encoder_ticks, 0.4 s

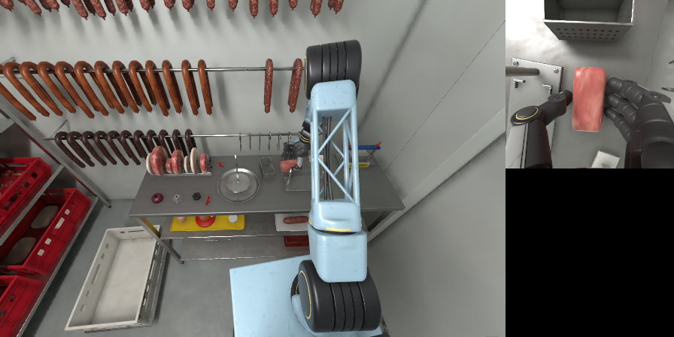R joints 8 47 -14 100 36 45 -46, 708 -141 38, -1 26 -97, 100 0 -1, 58, tips 0 -42 176, 30 39 178, 0 39 178, -30 39 178. Torso joints 588. Camera 17 190 856, 64 -11 -76, -16 -99 0
2135,2583,1886,3185,2453,2560,1528,58,0,-42,176,30,39,178,0,39,178,-30,39,178,588

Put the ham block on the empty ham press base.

2135,2583,1886,3185,2453,2560,1528,50,0,-37,176,30,36,178,0,36,178,-30,36,178,588
